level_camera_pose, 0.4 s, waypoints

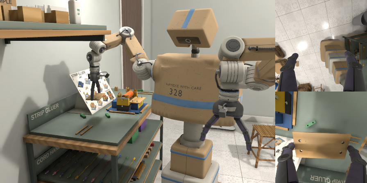R -258 378 1431, -1 100 1, -11 1 -99, 126, tips 0 -81 142, 0 81 142. L 287 359 742, 0 100 0, -87 0 49, 126, tips 0 75 146, 0 -74 147. Base. Camera 1354, 0 24 97, 100 1 0
R436595608499600501489501401126t500500500i500500500 L572590435500600500413500549126t500500500i500500500 B500500500

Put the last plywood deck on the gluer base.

R437593608500600501490501400126t500506502i500490504
